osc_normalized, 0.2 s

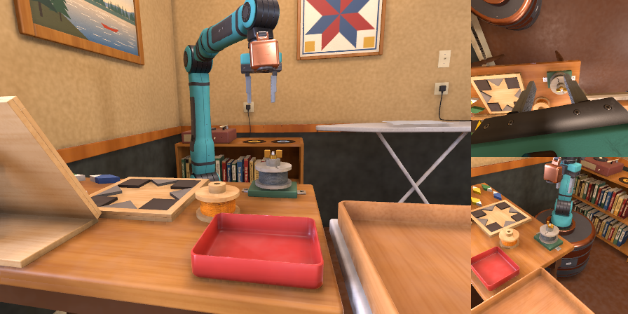R 554 234 1041, 0 0 -100, 5 100 0, 56. Camera 1331 155 1023, -98 0 -19, 1 100 -3

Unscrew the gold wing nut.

[0.134, 0.019, -0.073, -0.001, 0.001, -0.511, -0.02]
